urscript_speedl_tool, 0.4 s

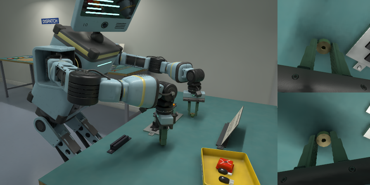R 99 419 745, -1 100 -1, -11 1 99, 25. L 296 417 1036, 0 100 0, -97 1 24, 25. Base. Camera 442, 0 28 96, 100 0 0

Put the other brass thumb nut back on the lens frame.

speedl(in_tool([0.001, 0.000, -0.027, 0.00, 0.00, 0.00]), a=5) # right
rq_move(211) # right
speedl(in_tool([0.000, -0.001, -0.029, 0.00, -0.01, 0.00]), a=5) # left
rq_move(211) # left
set_base([0.000, 0.000, 0.000])
